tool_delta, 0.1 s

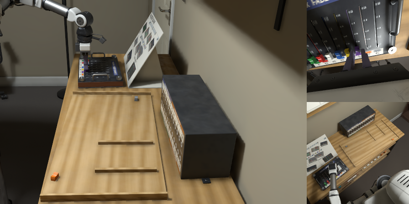R -295 597 1554, 0 100 0, 17 0 -99, 20. Base. Camera 1462, 2 45 89, 100 -5 0

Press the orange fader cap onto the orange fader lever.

R498518475500500505506
